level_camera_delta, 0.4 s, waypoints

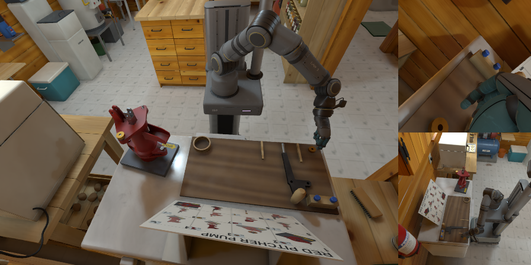R 416 653 444, -1 100 0, -15 0 -99, 25, tips 13 13 105, 13 65 105, 5 36 62. Base. Camera 722, -7 78 63, 100 9 0

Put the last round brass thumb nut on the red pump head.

R496545498499500499499t500500500i500500500m500500500 B500500500
